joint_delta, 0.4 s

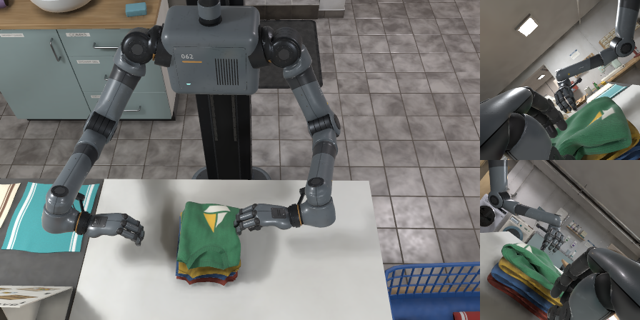R joints 28 32 2 79 102 -93 -71, 581 -192 111, 2 56 -83, 4 82 56, 10, tips 16 33 123, 25 60 125, 6 60 124, -14 61 121. L joints 16 30 -2 98 105 -78 -65, 541 122 119, 8 -66 -75, -9 74 -67, 33, tips 17 -22 123, 26 -72 124, 6 -72 124, -15 -72 121. Torso joints 718. Base. Camera 1189 177 1284, -60 -6 -80, -6 100 -3

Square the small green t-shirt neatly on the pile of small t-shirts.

R464512497595466546576501t500500500i500501500m500500500r500500500 L480525494577449544579481t500490499i499508500m500508500r501510500 B500500500
